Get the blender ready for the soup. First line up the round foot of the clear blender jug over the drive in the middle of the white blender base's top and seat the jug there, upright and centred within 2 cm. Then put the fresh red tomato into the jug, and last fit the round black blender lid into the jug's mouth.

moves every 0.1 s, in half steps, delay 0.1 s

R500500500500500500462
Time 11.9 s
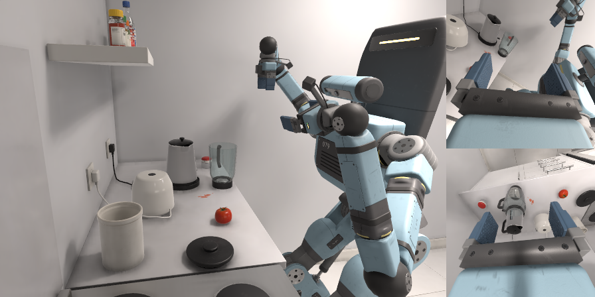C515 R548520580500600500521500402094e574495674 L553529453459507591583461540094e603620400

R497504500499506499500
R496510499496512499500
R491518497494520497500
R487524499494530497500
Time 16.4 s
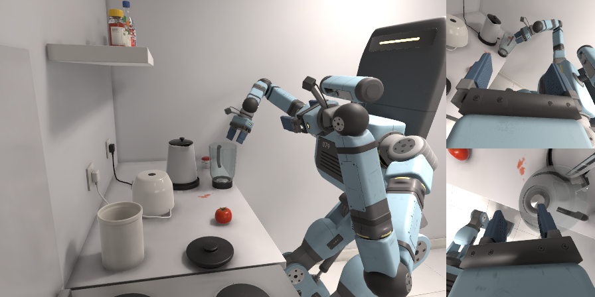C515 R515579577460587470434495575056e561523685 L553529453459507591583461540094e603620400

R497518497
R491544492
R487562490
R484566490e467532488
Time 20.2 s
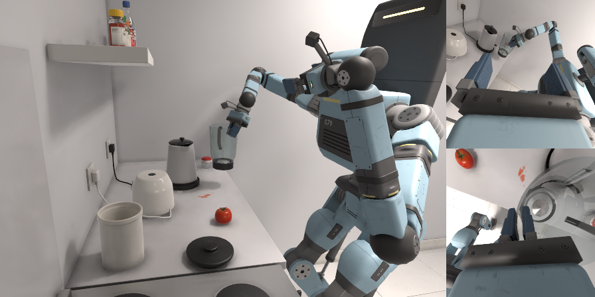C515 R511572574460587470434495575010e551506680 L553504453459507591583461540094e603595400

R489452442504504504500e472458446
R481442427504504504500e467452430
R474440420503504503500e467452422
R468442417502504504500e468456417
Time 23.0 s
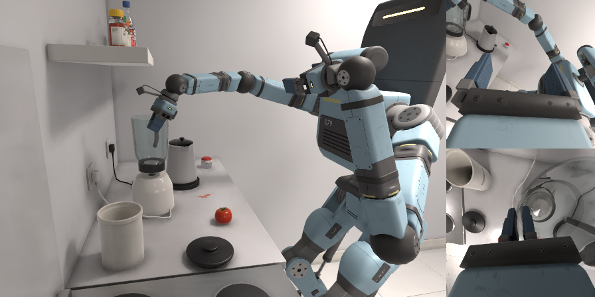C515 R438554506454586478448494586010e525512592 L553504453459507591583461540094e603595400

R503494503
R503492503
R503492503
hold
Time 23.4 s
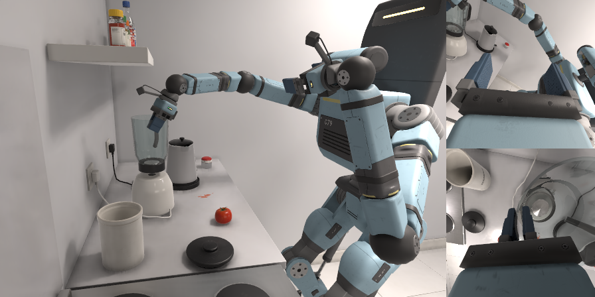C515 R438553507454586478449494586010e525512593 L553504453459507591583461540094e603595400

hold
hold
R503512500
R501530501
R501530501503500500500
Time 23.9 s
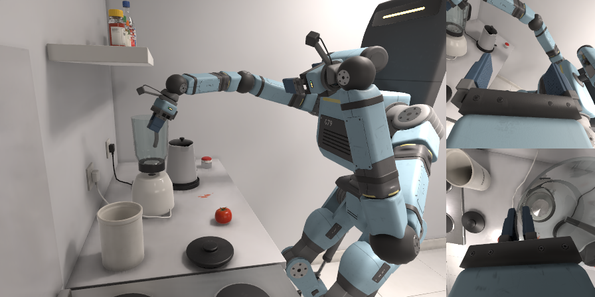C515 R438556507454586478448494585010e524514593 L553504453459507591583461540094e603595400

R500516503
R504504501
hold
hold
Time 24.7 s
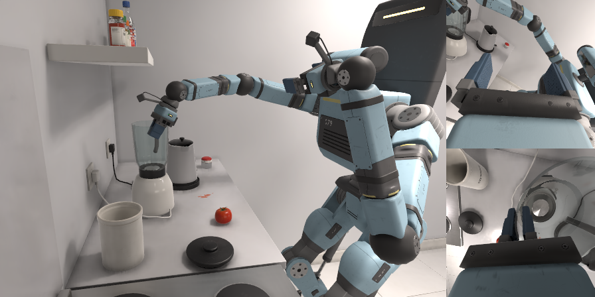C515 R438560507455587478448495585020e524515593 L553504453459507591583461540094e603595400

R500502500500500500540
R500502500500500500529
hold
R501494501
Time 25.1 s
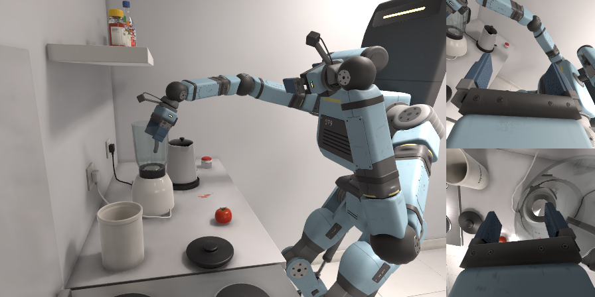C515 R438560507455587478448495585080e524515593 L553504453459507591583461540094e603595400

R507476504
R513454507
R524436509
R538430509500498500500
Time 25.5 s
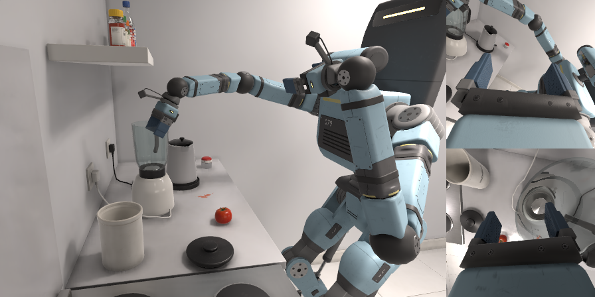C515 R440553508455587478448495585080e525510596 L553504453459507591583461540094e603595400

R558448503e512446536
R575474497499496499500
R585506492499494499500
R585534492499494499500
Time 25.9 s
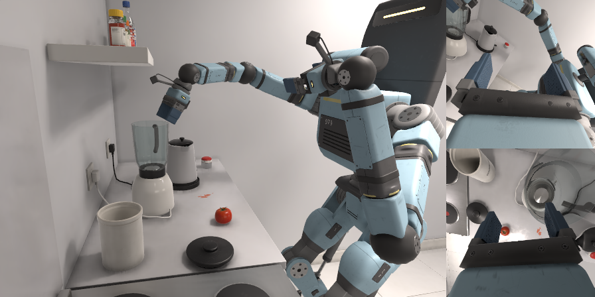C515 R454544508455586476446495584080e527500606 L554504453459507591583461540094e603595400

R582554492499494499500
R576568492500494497500
R569576491500494497500
R563582491499494499500e496510504
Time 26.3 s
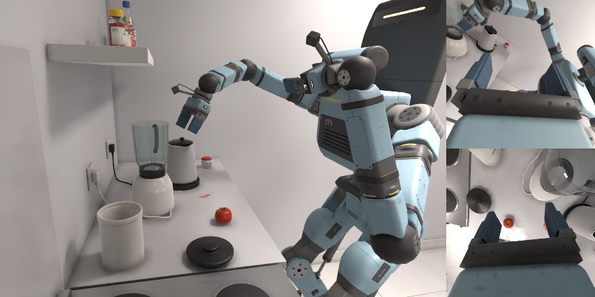C515 R472556507457587474442496582080e527500611 L553504453459507591583461540094e603595400

R559586493499494499500e496512502
R558586494499494499500
R556586493499494499500
R554588493499494499500
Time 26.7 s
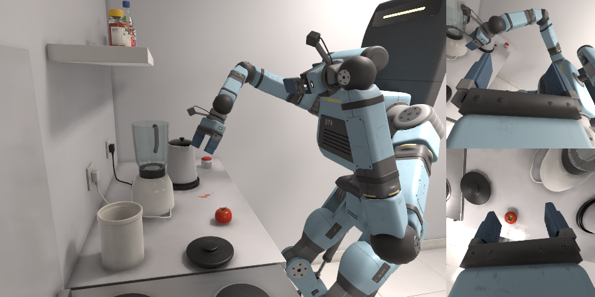C515 R485575505459586471439497579080e525504610 L553504453459507591583461540094e603595400

R551590493500494497500
R548590493500494497500e490534482
R548590493499494499500e491534480
R547590495499494499500e490544479
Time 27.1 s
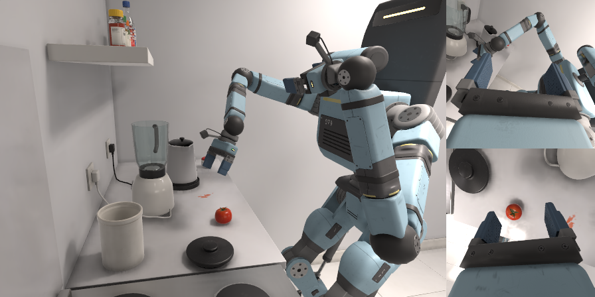C515 R496595503461587469435499576080e523512607 L553504453459507591583461540094e603595400

R544586495499494499500e490548482
R538580495499494499500e491548483
R531566496e494540483
R525552497500496500500
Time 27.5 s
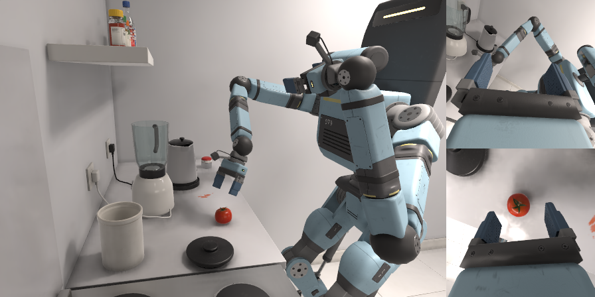C515 R505614502464587466432500573080e521522603 L553504453459507591583461540094e603595400

R516528498
hold
hold
R500500500
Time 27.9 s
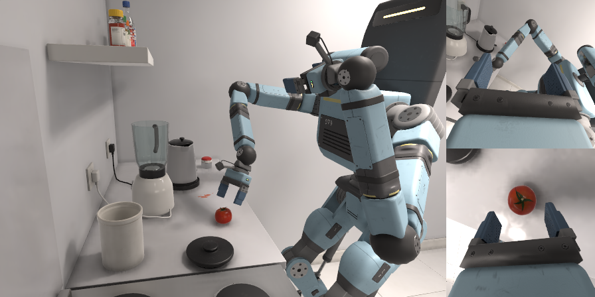C515 R508619502464587466431500572080e521525602 L553504453459507591583461540094e603595400

hold
hold
R499500499
R497502497
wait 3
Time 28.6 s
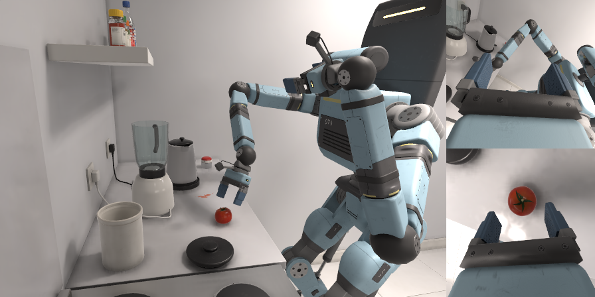C515 R507619502464587466431500572080e521525601 L553504453459507591583461540094e603595400

R493524493
R484550485
R480562484e499542475
R480558484e501540476
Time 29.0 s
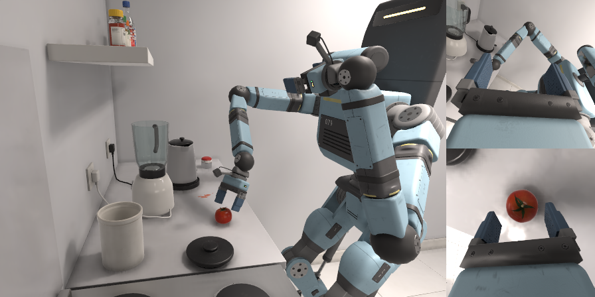C515 R505628499464587466431500572080e520532598 L553504453459507591583461540094e603595400

R486546486e501538482
R493532490e501528487
R496516496e501510493
hold
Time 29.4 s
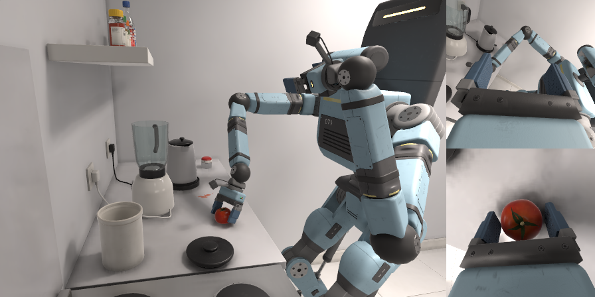C515 R502636497464587466431500572080e521538594 L553504453459507591583461540094e603595400

hold
hold
R500500500
hold
R500500500500500500497
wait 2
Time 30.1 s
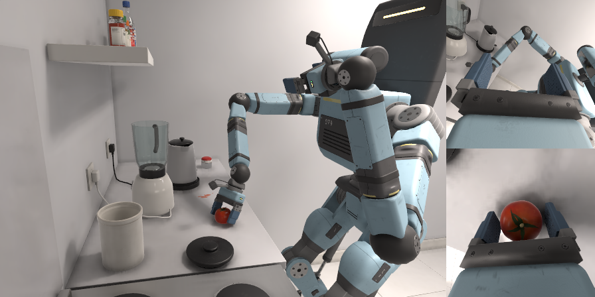C515 R502636497464587466431500572080e521538594 L553504453459507591583461540094e603595400

R500500500500500500497
hold
R500500500500500500497
hold
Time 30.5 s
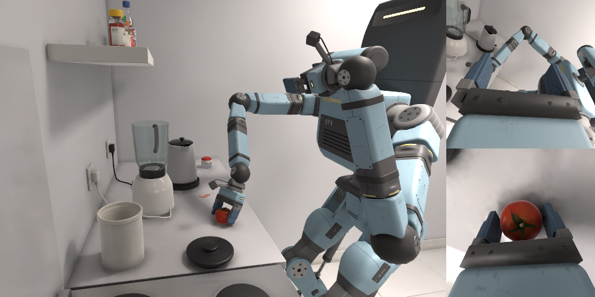C515 R502636497464587466431500572071e521538594 L553504453459507591583461540094e603595400

R500500500500500500497
hold
R500500500500500500497
hold
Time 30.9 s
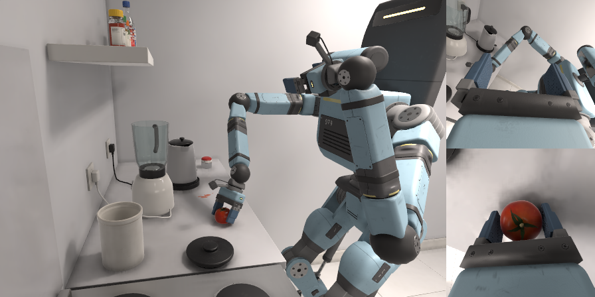C515 R502636497464587466431500572065e521538594 L553504453459507591583461540094e603595400

R500500500500500500497
hold
R500500500500500500497
R496486502500502500497
R487462505500504500497
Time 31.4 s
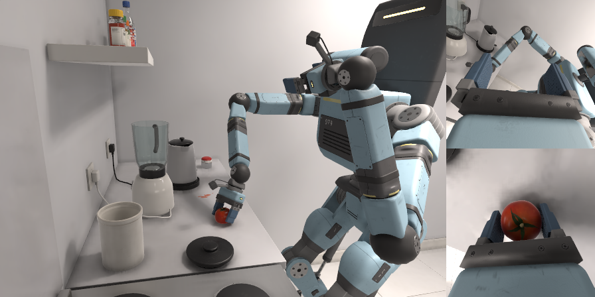C515 R502635497464587466431500573063e521537595 L553504453459507591583461540094e603595400

R479434510499504501497e499454518
R473410513499506501497e501438525
R471398513500508500497e504432528
R466396515500508500500e506434528
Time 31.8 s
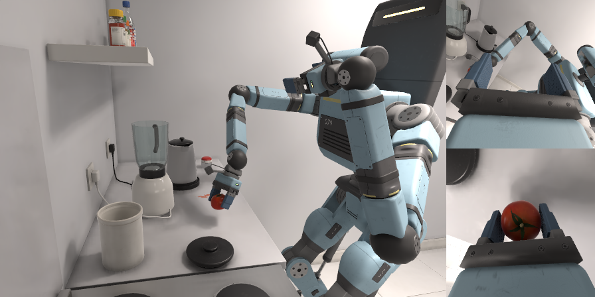C515 R496617500462586467435500576062e521525600 L553504453459507591583461540094e603595400

R466398515499508501497e509436528
R465398516499510501500
R464398515499508501500
R459398517500508500497
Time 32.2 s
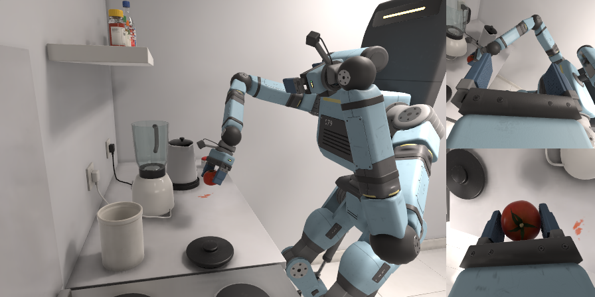C515 R489594503459586469440500580061e523512607 L553504453459507591583461540094e603595400

R459400517500508500500e513452524
R457402517499508501500e515454519
R454402517500508503500
R450404518500510503500
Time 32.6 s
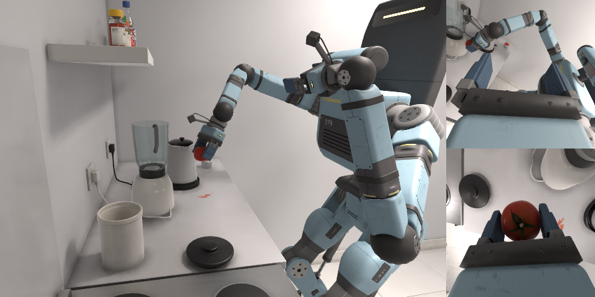C515 R479572507456585471445500583061e526503612 L553504453459507591583461540094e603595400

R445408520499510501500
R441410521499508501500
R437416523500508500500
R430422524500508500500
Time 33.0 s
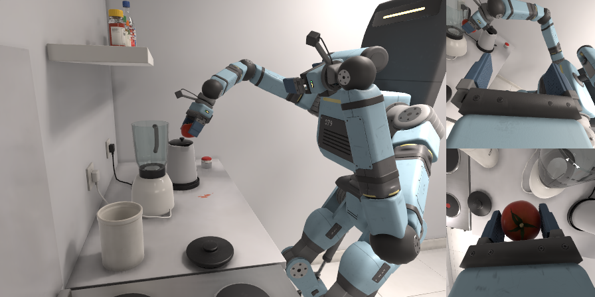C515 R466552512454585474451500587061e527498614 L553504453459507591583461540094e603595400

R420430523499508501500
R410444525500508503500
R406464526500508503500e495512470
R404488525499510501500e492524465
